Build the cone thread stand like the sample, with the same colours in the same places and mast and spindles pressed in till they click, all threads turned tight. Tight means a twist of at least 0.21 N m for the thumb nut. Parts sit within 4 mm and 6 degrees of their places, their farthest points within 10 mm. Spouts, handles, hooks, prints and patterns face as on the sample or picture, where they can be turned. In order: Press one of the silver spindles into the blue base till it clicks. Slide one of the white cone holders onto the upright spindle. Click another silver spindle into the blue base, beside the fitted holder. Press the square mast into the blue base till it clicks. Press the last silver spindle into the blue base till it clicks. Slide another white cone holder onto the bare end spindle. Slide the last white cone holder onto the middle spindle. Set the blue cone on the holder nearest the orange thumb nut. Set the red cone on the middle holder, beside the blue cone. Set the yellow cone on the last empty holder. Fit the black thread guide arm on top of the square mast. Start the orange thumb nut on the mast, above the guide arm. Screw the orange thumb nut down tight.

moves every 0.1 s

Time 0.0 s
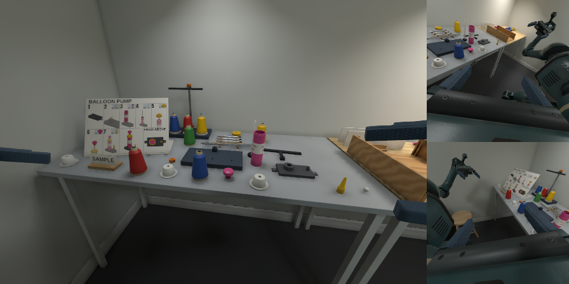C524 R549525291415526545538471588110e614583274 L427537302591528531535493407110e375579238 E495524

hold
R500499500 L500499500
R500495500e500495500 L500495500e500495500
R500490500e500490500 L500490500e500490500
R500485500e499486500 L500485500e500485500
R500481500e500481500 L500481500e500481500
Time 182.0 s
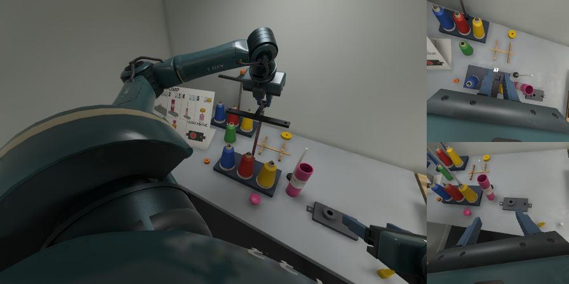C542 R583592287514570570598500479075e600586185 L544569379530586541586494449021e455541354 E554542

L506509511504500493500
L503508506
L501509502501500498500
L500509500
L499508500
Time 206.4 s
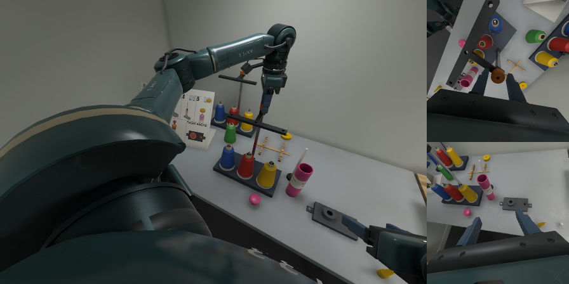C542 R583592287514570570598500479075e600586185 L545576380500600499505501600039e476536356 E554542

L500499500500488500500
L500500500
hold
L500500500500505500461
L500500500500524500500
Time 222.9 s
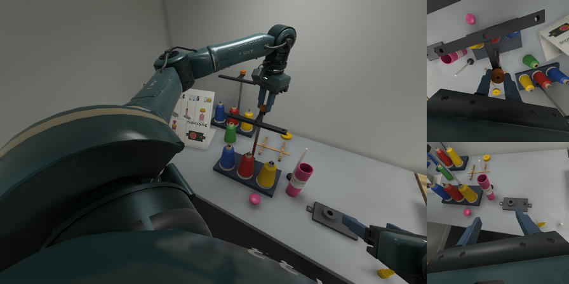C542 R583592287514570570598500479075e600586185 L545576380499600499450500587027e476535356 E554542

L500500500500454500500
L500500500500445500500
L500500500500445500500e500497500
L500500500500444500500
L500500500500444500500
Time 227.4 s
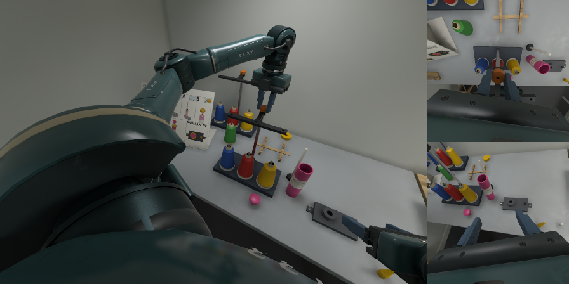C542 R583592287515570570598500479075e600585185 L545577380500600499566499425026e476535356 E554542

L501500500500553500500
L501500500500553500500
L500500500500553500500
L501500500500553500500
L501500500500553500500
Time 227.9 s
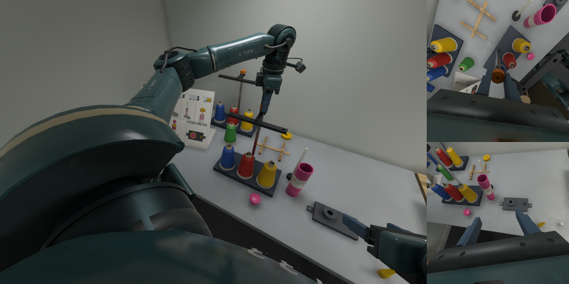C542 R583591287515570570598500479075e601585186 L545576380499600499474499403026e476535356 E554542

L501500500500553500500
L501500500500552500500
L500500500500552500500e499497500
L500500499500553500500
L500501499500549500500
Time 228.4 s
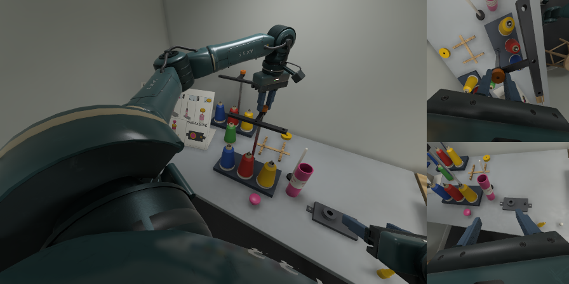C542 R583592287514570570598500479075e600585185 L545577380500600499406499467026e476535356 E554542

L500500500500531500500
L500500500500511500500
hold
hold
L500500499500508500500
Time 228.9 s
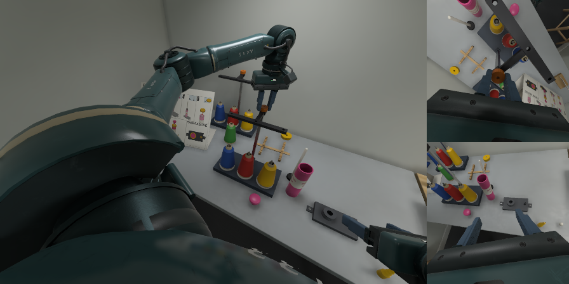C542 R583592287514570570598500479075e600585185 L545577380500600499400500495026e476535356 E554542

L500500499500516500500
L500500500500512500500
hold
hold
L500500499500509500500
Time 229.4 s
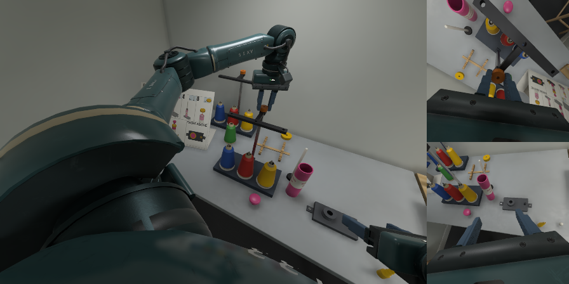C542 R583592287514570570598500479075e600585185 L545577380500600499400500510026e476535356 E554542

L500500499500516500500
L500500500500512500500
hold
hold
L500500499500509500500
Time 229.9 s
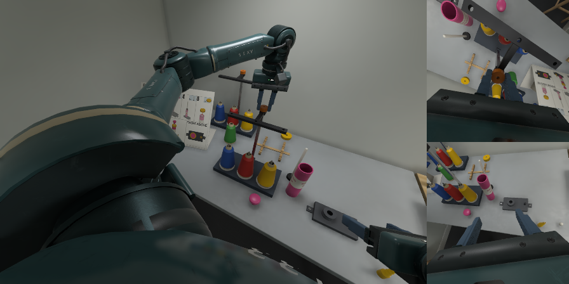C542 R583592287514570570598500479075e600585185 L545577380500600499403500525026e476535356 E554542

L500500499500516500500
L500500500499512500500
hold
L500500499500501500500
hold
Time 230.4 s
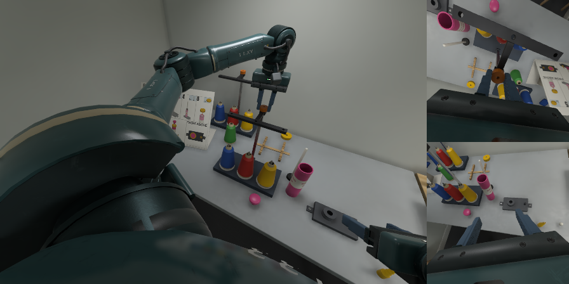C542 R583592287514570570598500479075e600585185 L545577380500600499408500540026e476535356 E554542

hold
L500500500500509500500
L500500500500516500500
L500500499500512500500
hold
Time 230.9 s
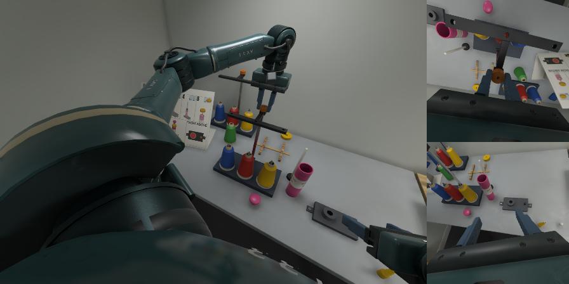C542 R583592287514570570598500479075e600585185 L545577380500600499416500554026e476535356 E554542

hold
L500500500500509500500
L500500500500517500500
L500500500500513500500
hold
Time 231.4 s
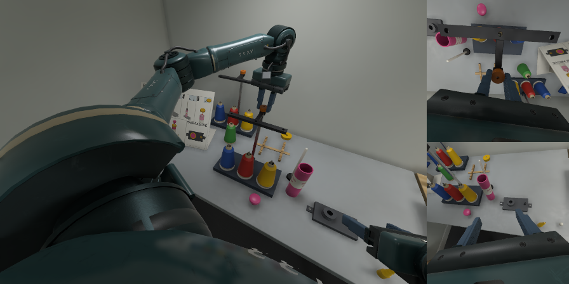C542 R583592287514570570598500479075e600585185 L545577380500600499425500566026e476535356 E554542

hold
L500500499500510500500
L500500499500517500500
L500500500500513500500
hold
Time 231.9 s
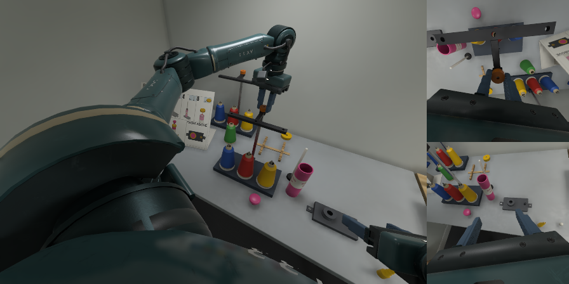C542 R583592287514570570598500479075e600585185 L545577380500600499435500576026e476535356 E554542

hold
L500500500500502500514
hold
hold
hold
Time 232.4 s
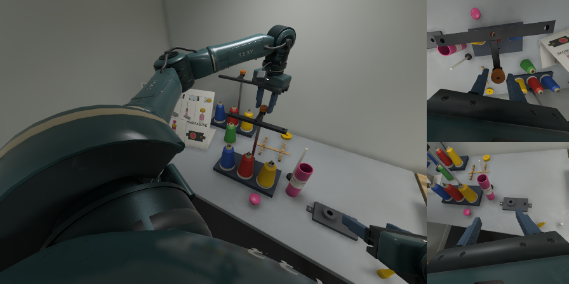C542 R583592287514570570598500479075e600585185 L545577380500600499437500577040e476535356 E554542

hold
hold
L500497500
L500494500
L500488499
L498484497500500500530
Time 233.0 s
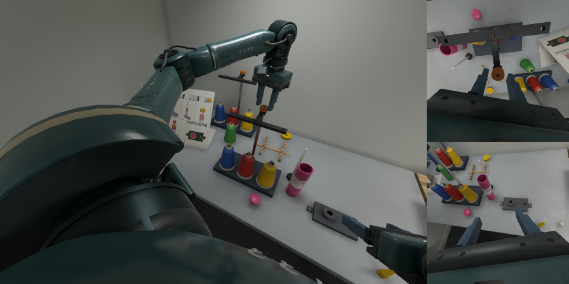C542 R583592287514570570598500479075e600585185 L545573380500600499437501577040e476535356 E554542

L494481492
L490480486
L484482478
L479486472e475494499
L475489467
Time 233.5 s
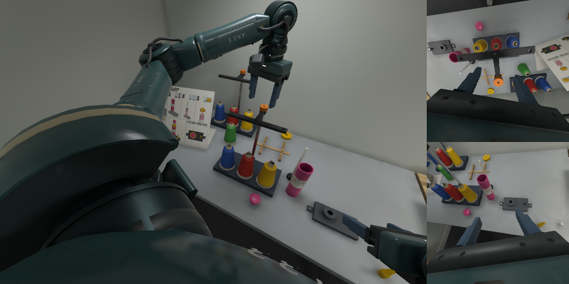C542 R583591287514570570598500479075e600585185 L537563369500600500437500578070e469531356 E554542

L473490464
L475491467
L479493472
L486495480
L492497488
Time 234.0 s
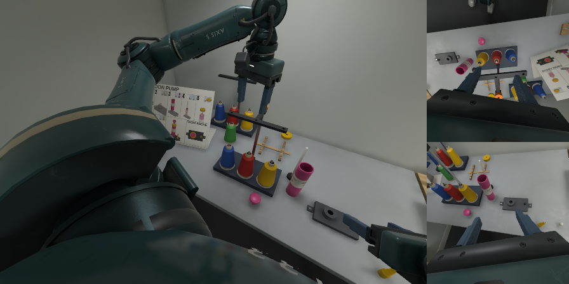C542 R583591287514570570598500479075e601585186 L527559355500600500437500578070e457531354 E554542

L496499495
L499500498499500500500
L500500499
hold
hold
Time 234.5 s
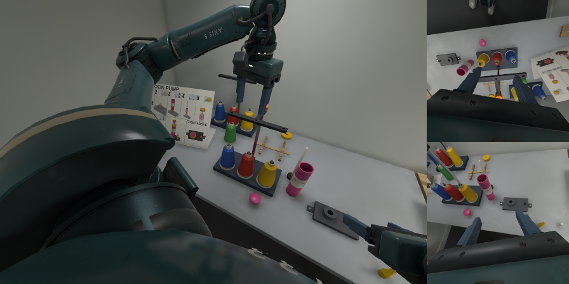C542 R583591287514570570598500479075e601585186 L526558354500600499437501577070e456531354 E554542

hold
hold
hold
hold
hold
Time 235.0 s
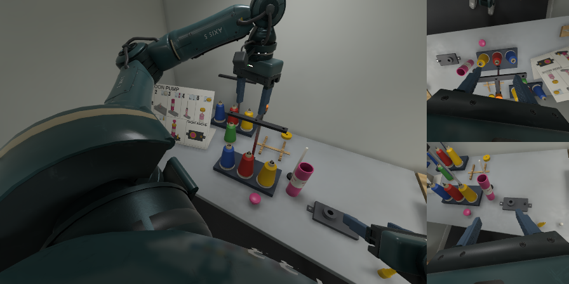C542 R583591287514570570598500479075e601585186 L526558354500600499437501577070e456531354 E554542

done
